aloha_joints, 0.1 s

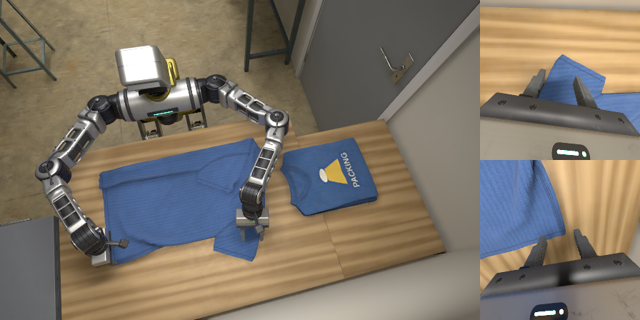R joints 102 36 -86 65 -90 97 -62, 579 -261 103, 14 1 -99, 99 2 14, 53. L joints 104 40 -96 77 -96 67 25, 634 225 97, 53 -8 -85, -23 -97 -5, 55. Torso joints 232. Base. Camera 771 114 1223, -36 11 -93, 24 97 3
[1.817, 0.697, -1.676, 1.345, -1.677, 1.175, 0.443, 0.50, 1.775, 0.630, -1.497, 1.127, -1.566, 1.688, -1.088, 0.48, 0.232, 0.000, 0.000, 0.000]

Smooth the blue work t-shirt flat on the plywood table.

[1.826, 0.656, -1.689, 1.311, -1.697, 1.213, 0.536, 0.50, 1.774, 0.618, -1.499, 1.103, -1.563, 1.697, -1.099, 0.48, 0.232, 0.000, 0.000, 0.000]
